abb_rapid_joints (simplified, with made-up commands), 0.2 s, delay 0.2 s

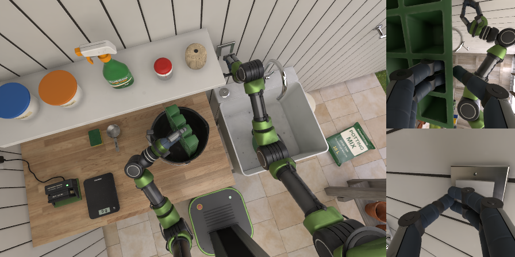R joints -2 45 74 1 -98 -3, 850 -191 363, 86 7 -50, 50 4 87, 0, tips 0 -4 145, 12 5 146, -12 5 146. L joints 14 9 109 107 -77 105, 574 105 407, 40 -86 -32, -3 -36 93, 4, tips 0 11 145, 12 -12 145, -12 -9 144. Torso joints 816. Camera 368 118 1307, 22 -6 -97, -29 -96 0
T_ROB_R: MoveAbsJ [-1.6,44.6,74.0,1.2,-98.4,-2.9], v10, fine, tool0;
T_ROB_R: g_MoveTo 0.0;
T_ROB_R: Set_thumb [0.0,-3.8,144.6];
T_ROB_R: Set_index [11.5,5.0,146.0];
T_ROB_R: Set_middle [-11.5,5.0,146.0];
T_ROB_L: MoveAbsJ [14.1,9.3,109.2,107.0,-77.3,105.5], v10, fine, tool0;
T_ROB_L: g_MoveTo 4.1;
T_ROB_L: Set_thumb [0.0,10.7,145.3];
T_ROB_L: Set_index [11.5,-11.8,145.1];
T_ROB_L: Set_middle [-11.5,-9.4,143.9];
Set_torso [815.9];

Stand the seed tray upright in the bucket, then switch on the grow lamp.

T_ROB_R: MoveAbsJ [-1.6,44.6,74.1,1.2,-98.4,-2.9], v10, fine, tool0;
T_ROB_R: Set_thumb [0.0,-3.2,144.2];
T_ROB_R: Set_index [11.5,4.1,145.8];
T_ROB_R: Set_middle [-11.5,4.1,145.8];
T_ROB_L: MoveAbsJ [14.2,9.5,109.8,106.6,-77.1,106.4], v20, fine, tool0;
T_ROB_L: g_MoveTo 0.0;
T_ROB_L: Set_thumb [0.0,1.0,142.2];
T_ROB_L: Set_index [11.5,-7.2,143.2];
T_ROB_L: Set_middle [-11.5,-6.0,143.1];
